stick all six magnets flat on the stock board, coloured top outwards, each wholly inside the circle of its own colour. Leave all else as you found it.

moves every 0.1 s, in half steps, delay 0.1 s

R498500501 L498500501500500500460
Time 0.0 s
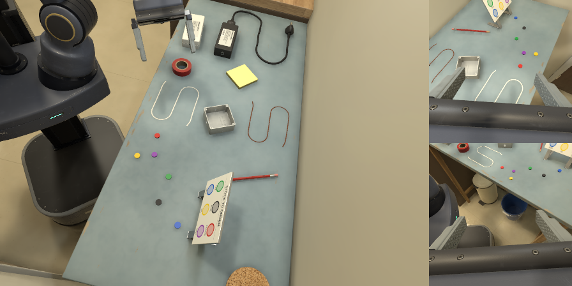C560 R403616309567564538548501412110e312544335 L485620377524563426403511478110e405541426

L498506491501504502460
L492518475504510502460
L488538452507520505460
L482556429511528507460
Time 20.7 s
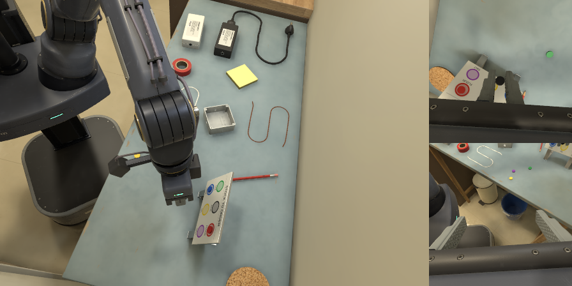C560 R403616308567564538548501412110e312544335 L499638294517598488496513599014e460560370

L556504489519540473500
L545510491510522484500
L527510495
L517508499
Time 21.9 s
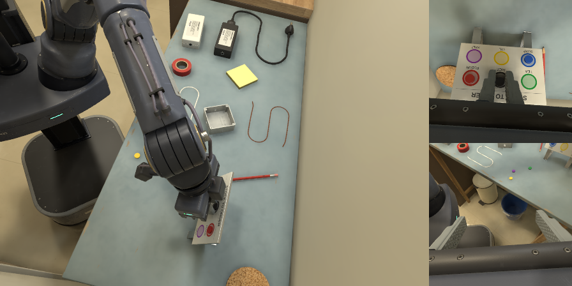C560 R403616308567564538548501412110e312544335 L512640291531595493523499597014e462566364

hold
hold
L500498503499500498516
hold
hold
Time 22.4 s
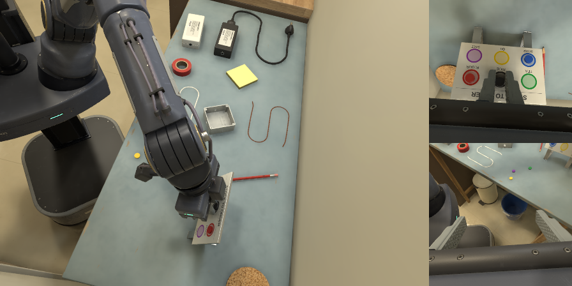C560 R403616308567564538548501412110e312544335 L512640291531595493523500597014e462565364

hold
hold
hold
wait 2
L482492507500500503500
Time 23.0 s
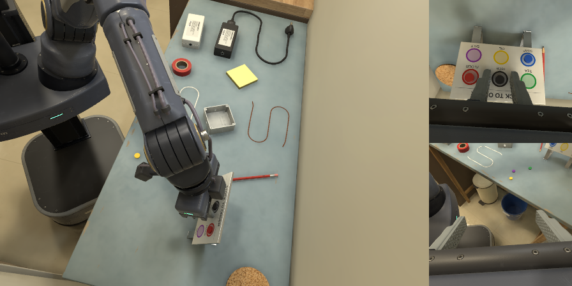C560 R403616309567564538548501412110e312544335 L512640291531595493523500597030e462565364

L463484513497494505500
L447482521489476515500
L442488531481458527500
L446498538474444538500
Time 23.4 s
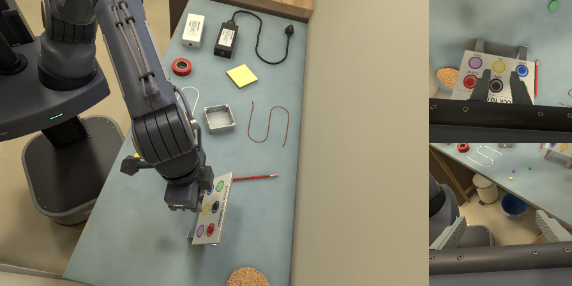C560 R403616308567564538548501412110e312544335 L502637295522597490505510599030e460559371

L454508539471434546500
L463514537469428550500
L469516534466426550500
L472516535466428550500
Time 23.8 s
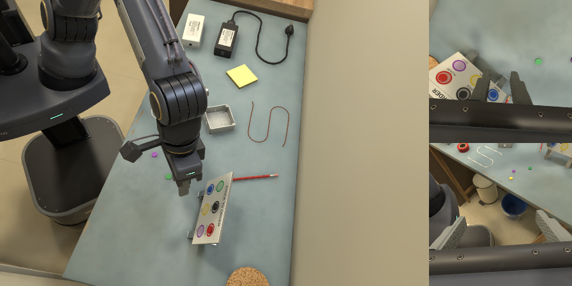C560 R403616308567564538548501412110e312544335 L494640303497596471448524582030e462554384

L474518538466428550500
L477526538468430546500
L479534537469434544500
L482542534474444538500
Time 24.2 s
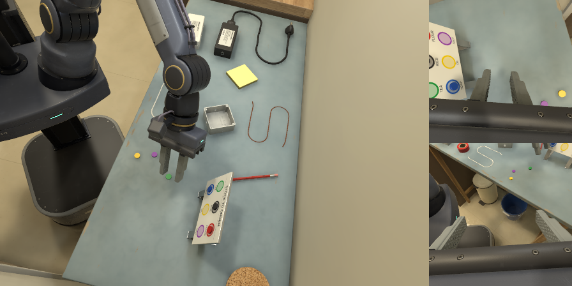C560 R403616309567564538548501412110e312544335 L489646310488582443408512537030e464552398

L488546526481458530500e534518537
L492542515489476518500
L495534510494488508500
L495518504
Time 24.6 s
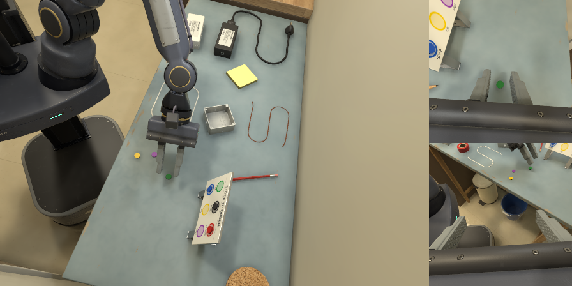C560 R403616308567564538548501412110e312544335 L487656314490574433401500515030e470556404

hold
L498498501500500500500
hold
L498502501
L497514500
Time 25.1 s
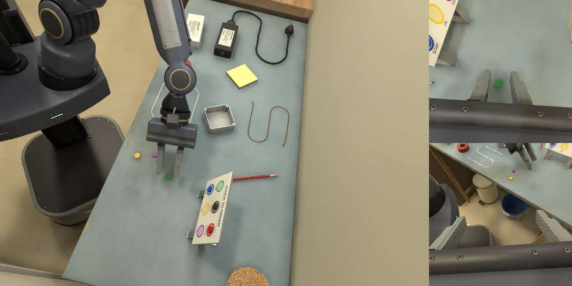C560 R403616309567564538548501412110e312544335 L487657315490574433401500514030e471557404

L497524500
L500526500
L498520501
L498512501
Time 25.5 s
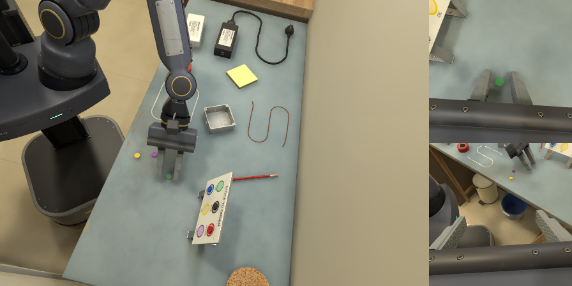C560 R403616309567564538548501412110e312544335 L487662314490574433401500515030e475560403

L498506501
hold
hold
L498500501500500500470
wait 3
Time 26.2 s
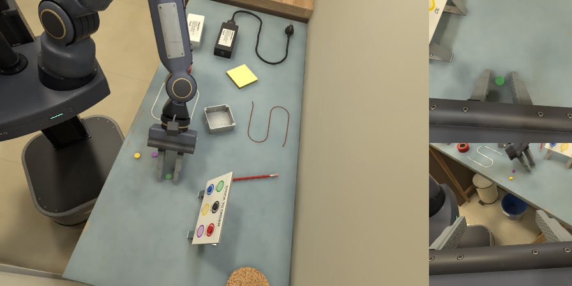C560 R403616309567564538548501412110e312544335 L487663314490573433401500515030e476561403

hold
hold
hold
hold
L500480500502502499507
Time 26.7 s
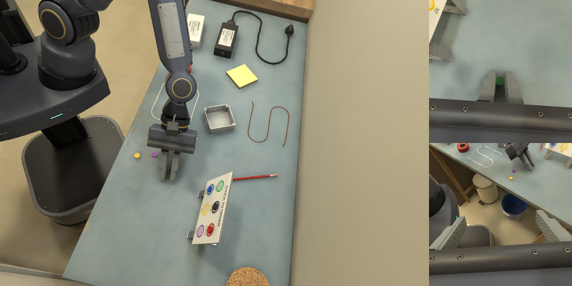C560 R403616309567564538548501412110e312544335 L487663314490573433401500515014e476561403

L502460499503506495500
L505442493510522484500
L512432490519542473500
L520438486527558461500
